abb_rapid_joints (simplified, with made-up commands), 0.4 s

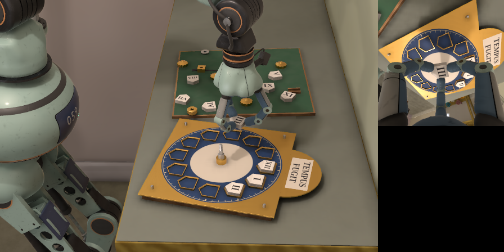R joints 17 34 92 3 48 41, 503 -159 85, -1 1 -100, 48 -88 -1, 27, tips 0 -23 132, 18 10 132, -18 10 132. Torso joints 287. Base. Camera 597 -1147 781, -16 80 -57, 99 16 -5
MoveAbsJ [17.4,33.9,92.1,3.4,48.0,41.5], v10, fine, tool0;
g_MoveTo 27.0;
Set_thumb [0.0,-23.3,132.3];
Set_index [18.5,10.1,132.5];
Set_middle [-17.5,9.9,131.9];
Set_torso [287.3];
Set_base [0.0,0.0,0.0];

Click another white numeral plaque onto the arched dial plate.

MoveAbsJ [27.6,35.9,90.6,4.9,47.7,21.9], v300, fine, tool0;
g_MoveTo 12.5;
Set_thumb [0.0,-14.2,127.3];
Set_index [9.4,1.3,125.5];
Set_middle [-9.7,4.0,126.8];
Set_base [-0.1,0.2,0.0];
